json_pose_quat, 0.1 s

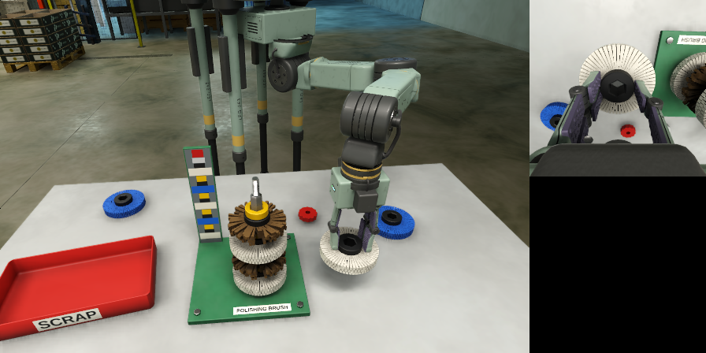R 761 -287 123, 0 0 -100, -50 -87 0, 46. Base. Camera 1049 -675 563, -69 47 -54, 58 82 -3
{"arm": {"position": [0.761, -0.287, 0.123], "rotation": [0.001, -0.966, 0.259, -0.001], "gripper": 0.046}, "base": [0.000, 0.000, 0.000]}

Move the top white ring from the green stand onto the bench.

{"arm": {"position": [0.765, -0.282, 0.078], "rotation": [0.000, -0.966, 0.259, -0.002], "gripper": 0.037}}
